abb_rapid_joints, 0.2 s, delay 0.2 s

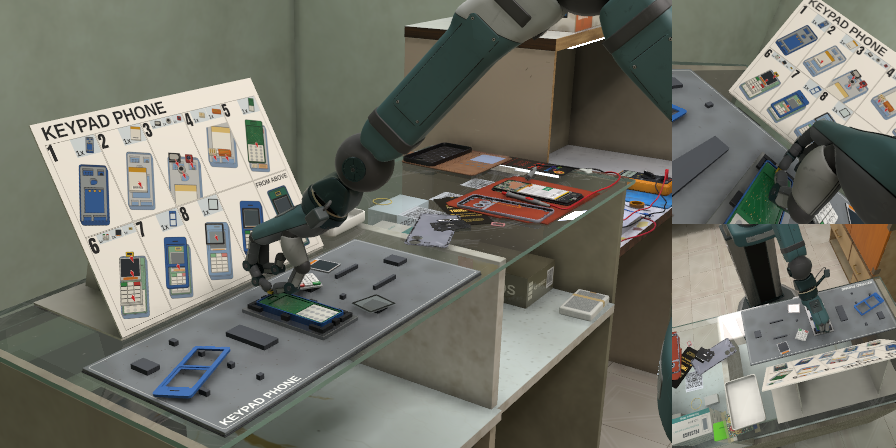R joints -2 34 105 0 12, 672 48 27, 7 13 -99, 99 -13 5, 0, tips 18 35 106, 19 53 109, 7 44 67. Torso joints 675. Camera 74 1033 534, 43 -84 -33, -89 -45 -1
MoveAbsJ [-2.4,34.4,104.5,0.3,12.2], vmax, fine, tool0;
g_MoveTo 0.0;
Set_thumb [17.5,34.8,106.4];
Set_index [18.8,53.1,108.5];
Set_middle [6.7,43.8,67.1];
Set_torso [675.2];

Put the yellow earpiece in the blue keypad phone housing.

MoveAbsJ [-2.5,34.7,104.6,-0.1,12.3], vmax, fine, tool0;
g_MoveTo 0.2;
Set_thumb [16.9,36.7,105.4];
Set_index [19.1,50.9,107.2];
Set_middle [6.7,44.0,68.0];
